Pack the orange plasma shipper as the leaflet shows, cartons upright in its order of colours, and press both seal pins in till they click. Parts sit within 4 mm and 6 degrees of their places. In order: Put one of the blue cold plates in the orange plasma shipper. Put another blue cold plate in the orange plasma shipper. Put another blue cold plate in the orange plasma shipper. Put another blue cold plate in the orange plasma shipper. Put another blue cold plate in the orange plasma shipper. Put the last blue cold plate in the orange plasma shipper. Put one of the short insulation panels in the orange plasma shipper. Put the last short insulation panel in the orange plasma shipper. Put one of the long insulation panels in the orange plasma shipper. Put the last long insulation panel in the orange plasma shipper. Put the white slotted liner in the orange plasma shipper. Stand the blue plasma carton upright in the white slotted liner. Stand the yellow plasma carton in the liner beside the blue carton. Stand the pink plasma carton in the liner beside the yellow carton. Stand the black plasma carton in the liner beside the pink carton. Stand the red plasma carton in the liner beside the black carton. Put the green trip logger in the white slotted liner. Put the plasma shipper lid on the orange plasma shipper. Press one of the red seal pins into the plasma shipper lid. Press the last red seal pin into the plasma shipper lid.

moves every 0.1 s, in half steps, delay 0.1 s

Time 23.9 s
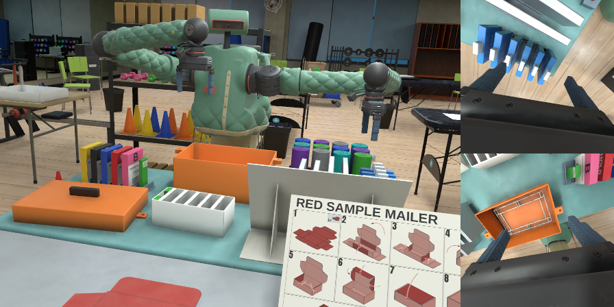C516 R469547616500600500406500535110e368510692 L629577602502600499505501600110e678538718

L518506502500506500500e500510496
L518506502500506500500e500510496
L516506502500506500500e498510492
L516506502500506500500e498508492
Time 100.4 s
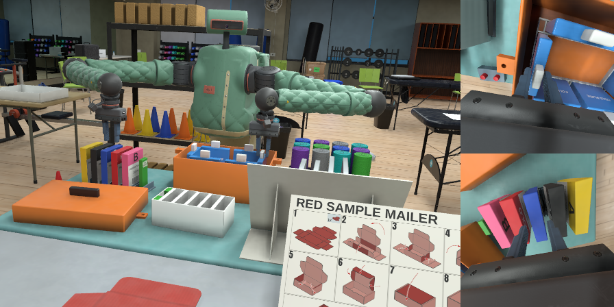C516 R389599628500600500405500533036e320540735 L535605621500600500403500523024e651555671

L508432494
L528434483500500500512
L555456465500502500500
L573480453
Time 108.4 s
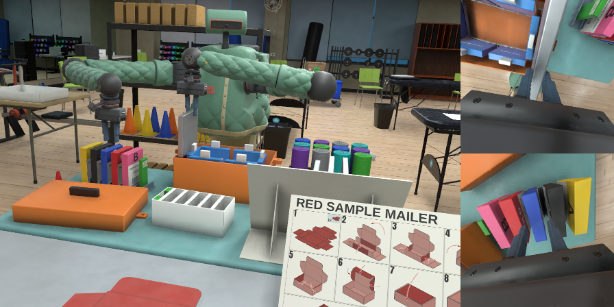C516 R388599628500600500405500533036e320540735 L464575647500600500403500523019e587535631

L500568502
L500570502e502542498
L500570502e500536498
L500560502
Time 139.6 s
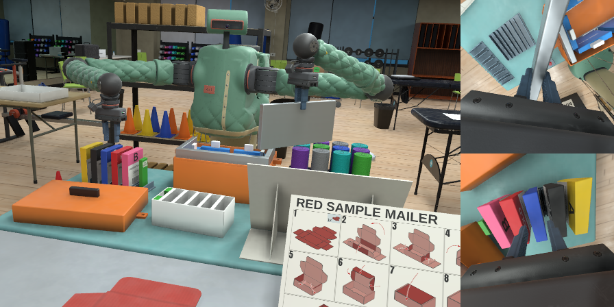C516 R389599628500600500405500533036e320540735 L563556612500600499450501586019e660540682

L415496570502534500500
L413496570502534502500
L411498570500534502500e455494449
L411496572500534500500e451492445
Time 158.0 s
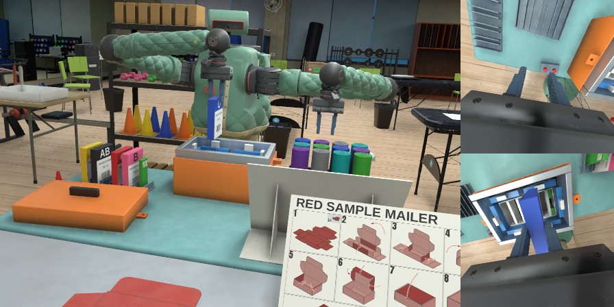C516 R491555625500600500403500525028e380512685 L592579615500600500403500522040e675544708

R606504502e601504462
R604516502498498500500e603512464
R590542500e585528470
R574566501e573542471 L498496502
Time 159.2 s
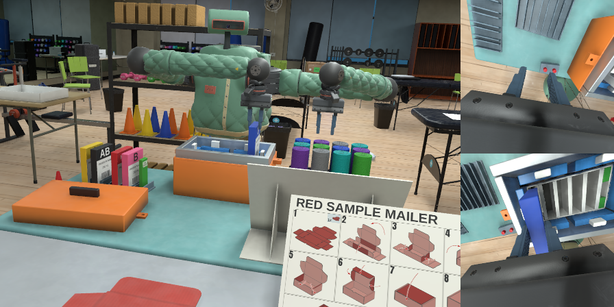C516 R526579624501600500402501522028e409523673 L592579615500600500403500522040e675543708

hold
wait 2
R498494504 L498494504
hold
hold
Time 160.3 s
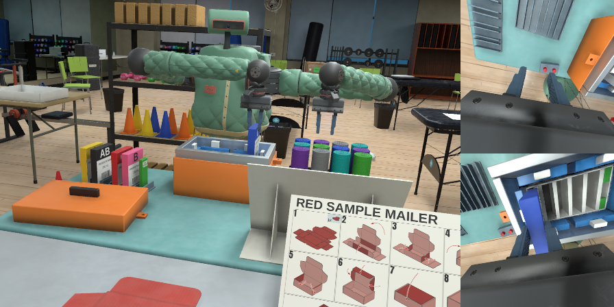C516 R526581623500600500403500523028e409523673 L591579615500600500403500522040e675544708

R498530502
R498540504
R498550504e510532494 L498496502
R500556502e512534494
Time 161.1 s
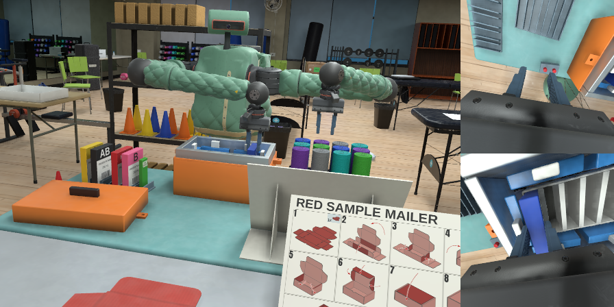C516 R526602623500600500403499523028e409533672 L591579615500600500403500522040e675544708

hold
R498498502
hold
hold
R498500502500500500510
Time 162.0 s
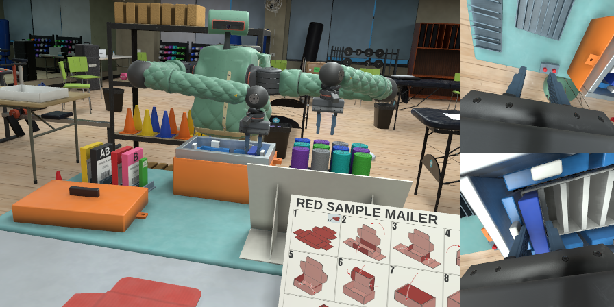C516 R526604623500600500403500523033e409536671 L591579615500600500403500522040e675544708

hold
R500486504
R500472504
R486452504498500500503
R464434505e478470508
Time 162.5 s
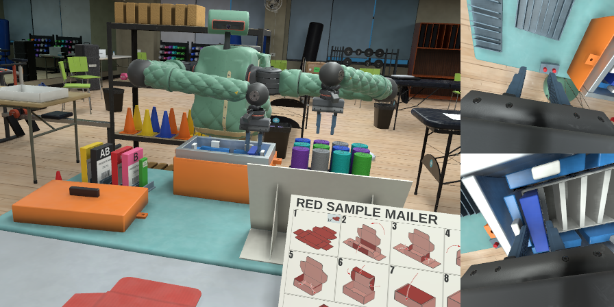C516 R526600624500600500403500523033e409535671 L591579615500600500403500522040e675544708

R434440507e456472513
R410468510e430490521
R394490510502502500500e420506524
R392496510e417510528
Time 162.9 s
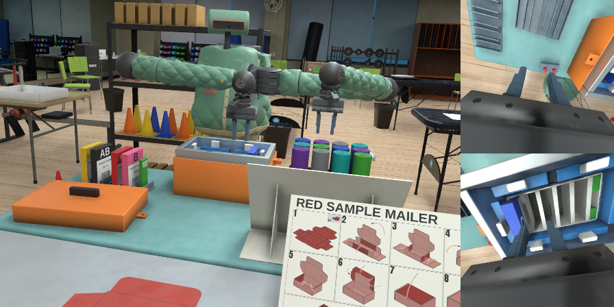C516 R510591625500600499403500523036e397528675 L591579615500600500403500522040e675544708

R392498510500502500500e417508532
R394498512500504500500e421508534
R394498512e425506537
R392500510
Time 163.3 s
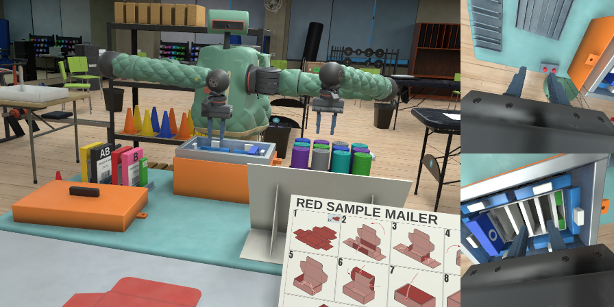C516 R487591627500600500403500525036e376528684 L591579615500600500403500522040e675544708

R390502510500502500500
R392504510
R392504510500502500500e437508545
R392504512e437506549
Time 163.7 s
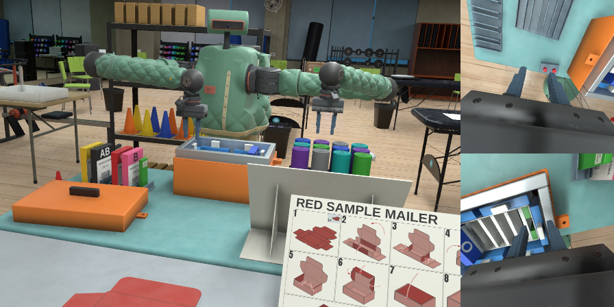C516 R463592628500600500403500526036e358530695 L591579615500600500403500522040e675544708

R396504512500502500500e441510549
R392506512e443512551
R390506510500504500500
R392506510
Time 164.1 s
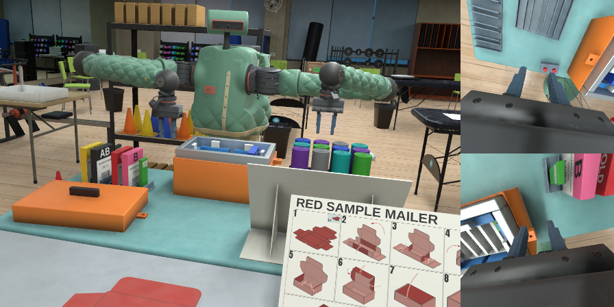C516 R436594630501600499404501528036e338532711 L591579615500600500403500522040e675544708

R392506510502502502500
R392504510e455506553
R394504510500502500500e457504555
R394504512
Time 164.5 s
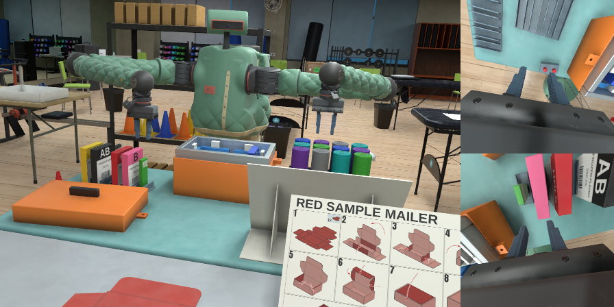C516 R413596632500600500404500530036e327533725 L591579615500600500403500522040e675544708

R394508512500502500500
R394506510
R394506510500502502500e471510547
R394506510500504502500e473504547
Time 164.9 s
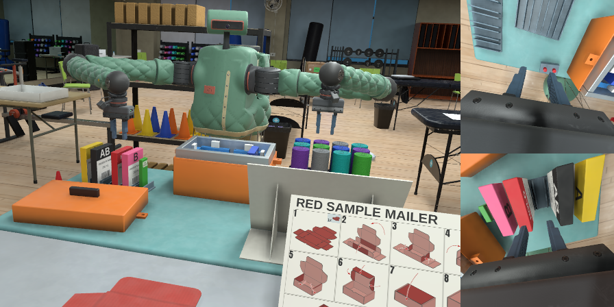C516 R392597634501600500405501531036e320536736 L591579615500600500403500522040e675544708

R398506510e477504544
R410504510500502500500
R430502507
R454500505
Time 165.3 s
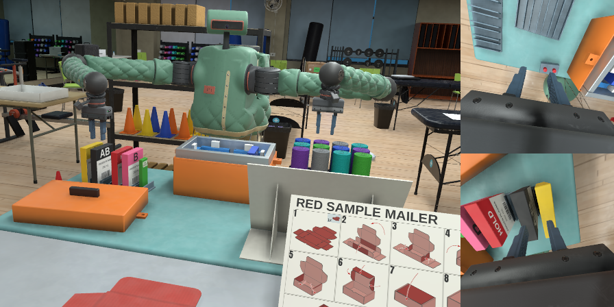C516 R370599636500600500405500532036e313537749 L591579615500600500403500522040e675544708

R476500504
R490498504
hold
hold
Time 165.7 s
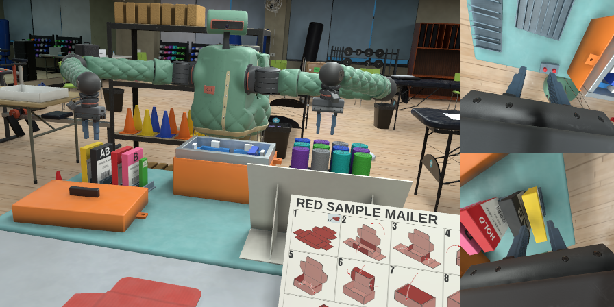C516 R367599636500600500405500532036e312537750 L591579615500600500403500522040e675544708

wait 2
R500498502
R502498502
hold
R500498502
hold
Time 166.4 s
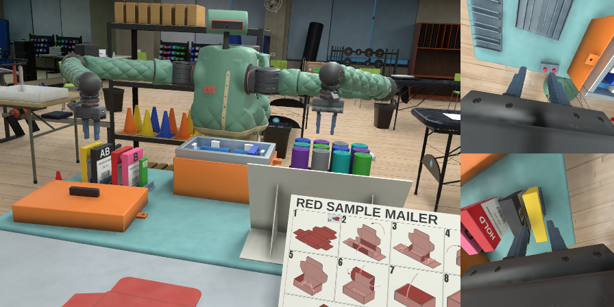C516 R367599636500600500405500532036e312537750 L591579615500600500403500522040e675544708

hold
R498508502
R498520502
R498532502
R498538500e504516488
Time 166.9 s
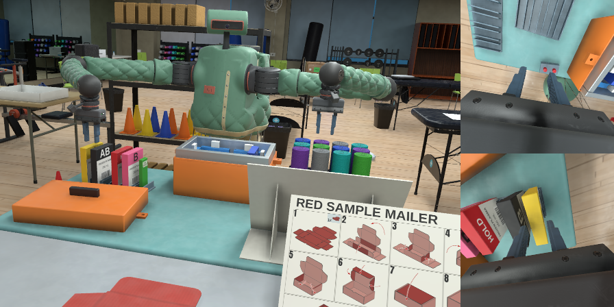C516 R367603636500600500405500532036e312539750 L591579615500600500403500522040e675544708

R498532502e504510490
R500518504 Le494502488
R500508504
hold
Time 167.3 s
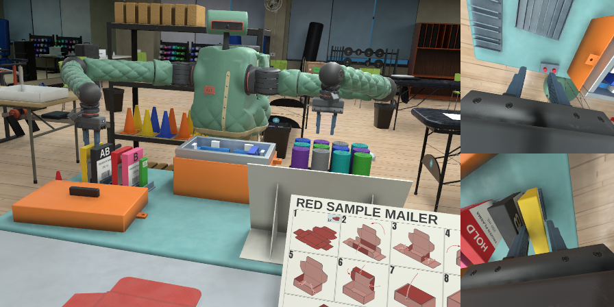C516 R367609635500600500405500532036e313540750 L591579615500600500403500522040e675544708

hold
R498498502498500500464
hold
hold
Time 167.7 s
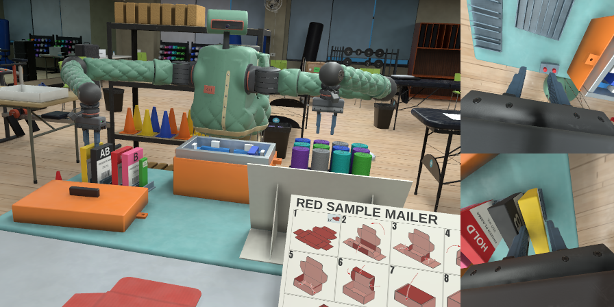C516 R367609636500600500405500532028e312540750 L591579615500600500403500522040e675544708

hold
hold
hold
R500480502
R500458502
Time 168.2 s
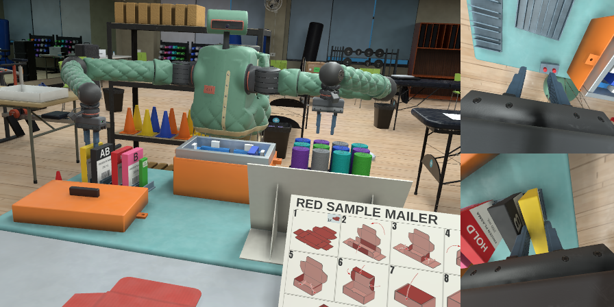C516 R367609636500600500405500532028e312540750 L591579615500600500403500522040e675544708

R500424502
R500398502
R500384502
R500384502e508460490
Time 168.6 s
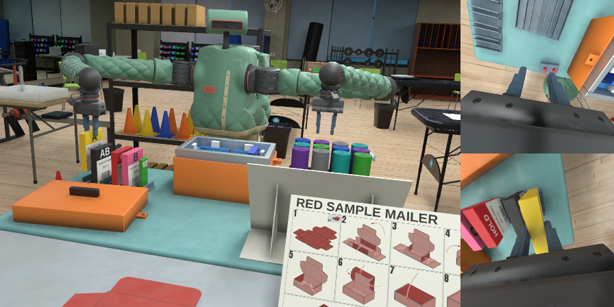C516 R367592635500600500405500532028e312535750 L591579615500600500403500522040e675544709

R502386502e512456484
R510388500e514456482
R534400501e521458470
R560410499e525462460
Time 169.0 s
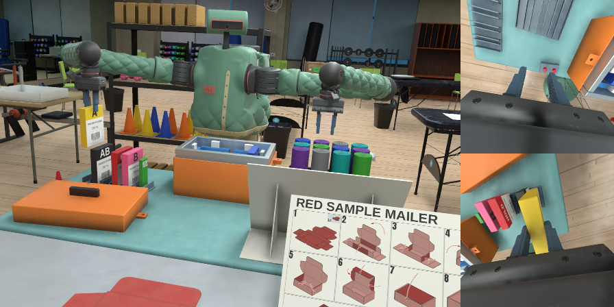C516 R369568635500600500405500532028e314526750 L591579615500600500403500522040e675544708

R584440498e531474447
R600464496500498500500e535478441
R608486494e539484435
R608492496500498500500e539488437
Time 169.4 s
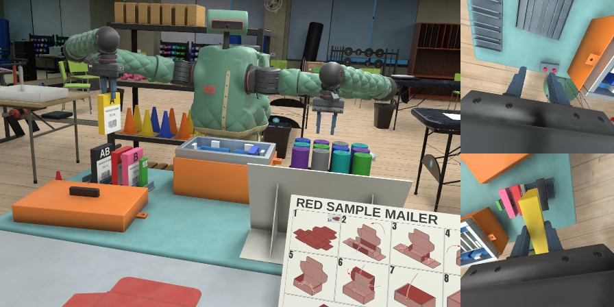C516 R392557634500600500405500532028e321517738 L591579615500600500403500522040e675544708

R608496498500496498500e543494433
R610496496e547492431
R608496496498498500500e551490431
R610496496e555492429
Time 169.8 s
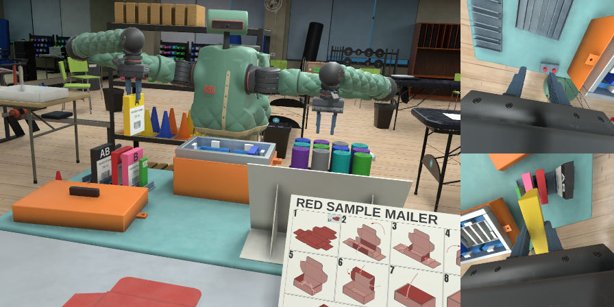C516 R413557632500600500405500530028e328515729 L591579615500600500403500522040e675544708

R610496496500498500500e559492429
R606496496e563490431
R608496496500496498500e567492431
R610494496e571494431
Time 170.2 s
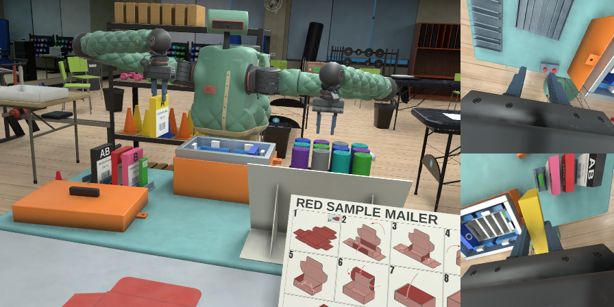C516 R437557631500600500404500528028e340512715 L591579615500600500403500522040e675544708

R610494496e575494431
R608496498498498500500e579494434
R610496498498496500500e583496436
R610496496e589496438
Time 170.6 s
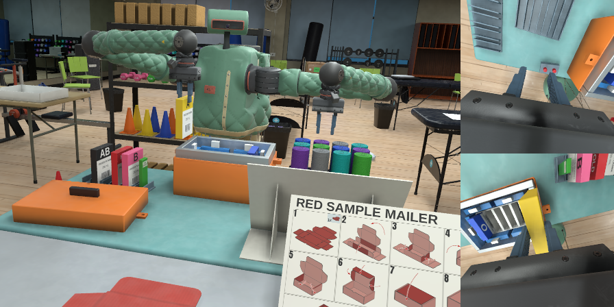C516 R462557630500600499404500526028e354509702 L591579615500600500403500522040e675543708

R608496496500498500500e591496442
R606494496e591496446
R608494496500498500500e595498448
R608496498500496498500e599502450
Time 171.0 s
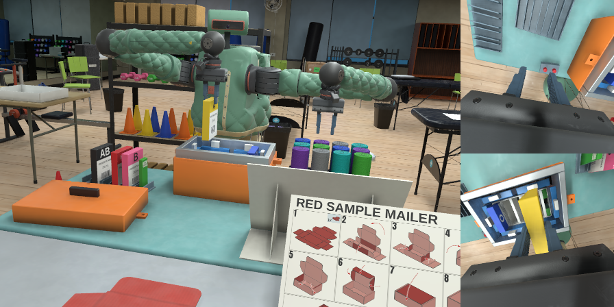C516 R486557628500600500403500525028e373507691 L591579615500600500403500522040e675544708

R608498498e601504454
R602502496498498500500
R586532498
R564564499
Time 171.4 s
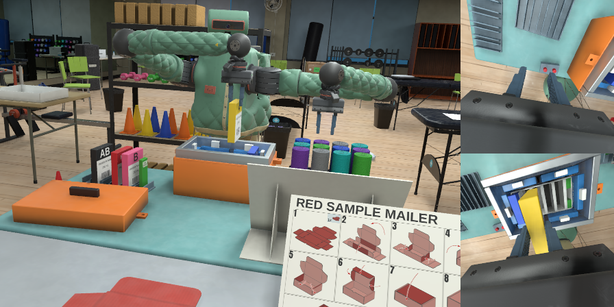C516 R510559626500600500403500523028e393506682 L591579615500600500403500522040e675544708

R530578501e534548477
R504576502e514544484
R496556504e508538488
R496532504e510528490
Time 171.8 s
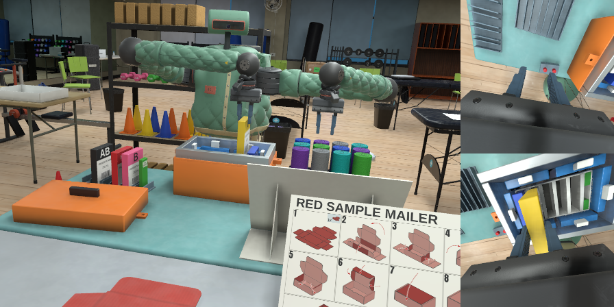C516 R516576626500600499403500523028e400514677 L591579615500600500403500522040e675544708

R500512504e512518492
Re512512494
hold
R498496502
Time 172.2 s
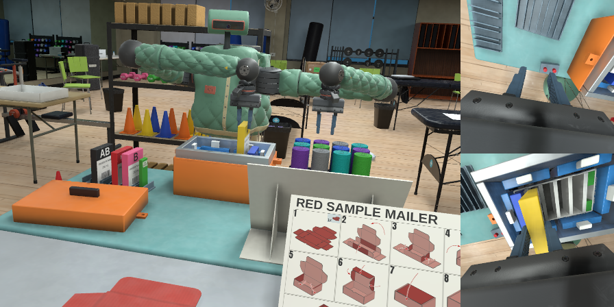C516 R516579626500600499403500523028e400516677 L592579615500600500403500522040e675544708

hold
hold
R496494504
hold
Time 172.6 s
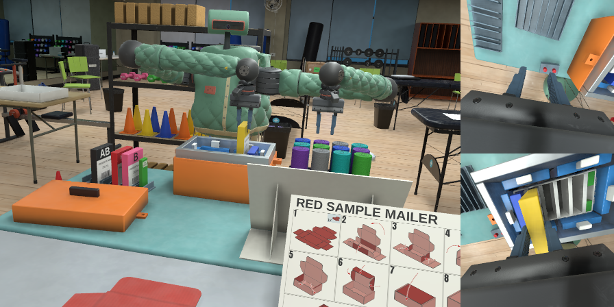C516 R516579626500600499403500523028e399517677 L591579615500600500403500522040e675544708

hold
hold
R498504500500498500500
R498512500
R500516502
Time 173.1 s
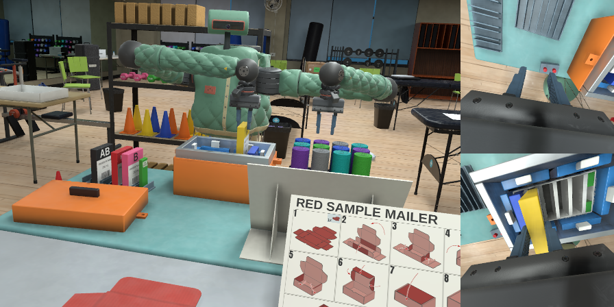C516 R516581626500600500402500522028e399517677 L591579615500600500403500522040e675544708

R500518502
R498530504
R498542504e508528492
R498552502e512532490
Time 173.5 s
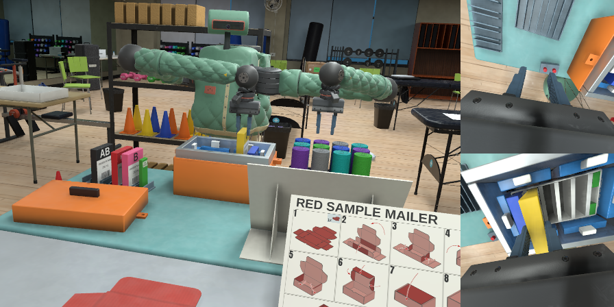C516 R516587626500600500402500522028e399521676 L591579615500600500403500522040e675544708

R500556502e512538490
R500552504e512542490
R500542504e510536492
R498530504e510522494
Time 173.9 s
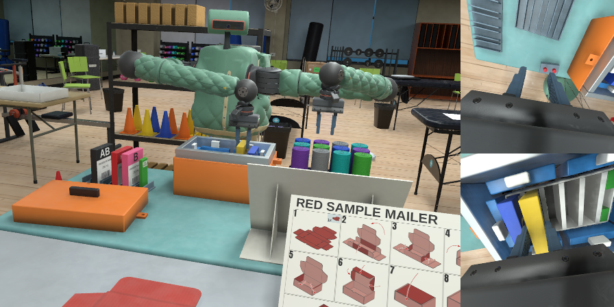C516 R516601626500600500402500522028e400528675 L591579615500600500403500522040e675544708

R498518504
R498504502
R500498502
hold
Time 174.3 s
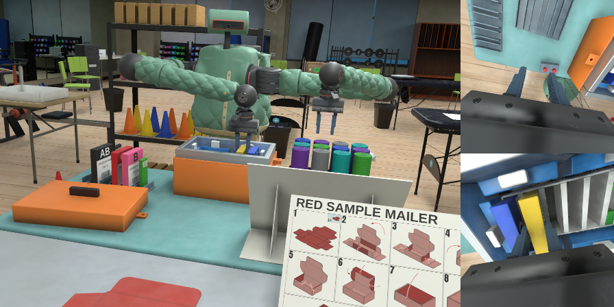C516 R516604626500600500402500522028e400529674 L591579615500600500403500522040e675544708

hold
R498500502500500498510
R498500502500500498505
hold
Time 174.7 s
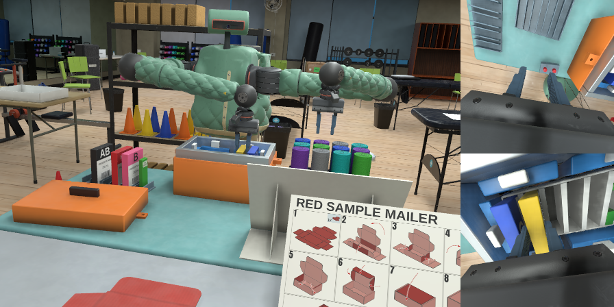C516 R516604626500600500402500522038e400529674 L591579615500600500403500522040e675544708

hold
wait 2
R498494504
R498480502
R496464502
